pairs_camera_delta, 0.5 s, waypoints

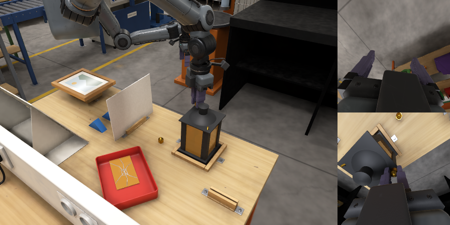R 102 -37 910, 0 81 59, -46 -52 72, 19. L 96 -317 1583, 0 81 59, 25 57 -78, 94. Base. Camera 684, -1 -81 -59

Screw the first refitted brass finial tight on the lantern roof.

R: position x=+2 y=+0 z=+0 rotation rx=+0.4 ry=+51.5 rz=+37.6 grip=-6 | L: position x=+0 y=+0 z=+0 | base forward=+0 left=+0 turn_left=+0.0
